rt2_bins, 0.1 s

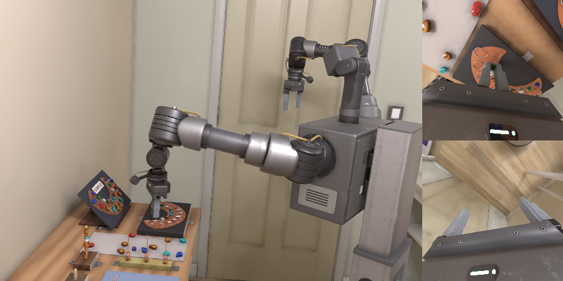R 479 -446 384, 0 0 -100, 0 100 0, 110. L 569 311 55, 1 0 -100, 86 -51 0, 11. Base. Camera -429 1326 670, 59 -77 -23, -78 -62 7

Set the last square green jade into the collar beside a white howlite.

0 128 128 128 128 128 128 0 128 128 126 127 129 127 254 128 128 128
